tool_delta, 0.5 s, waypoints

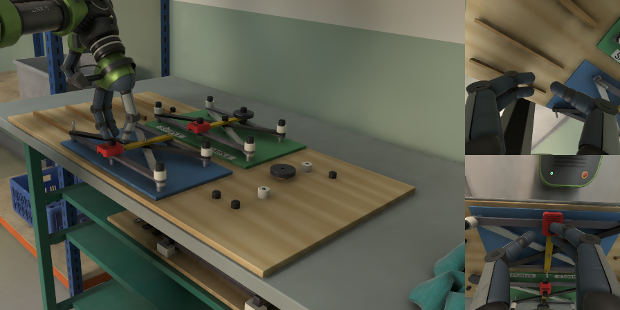R -212 337 948, 0 100 0, -78 0 63, 23, tips 0 -20 146, 12 20 148, -12 20 148. L -336 322 1221, 1 100 0, 93 0 -37, 21, tips 0 20 129, 12 -19 131, -12 -19 131. Base. Camera 429, 1 37 93, 100 -4 0

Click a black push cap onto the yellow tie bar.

R499491490500500503499t500500500i500498499m500499499 L500500500500500500499t500500500i500500500m500500500 B500500500
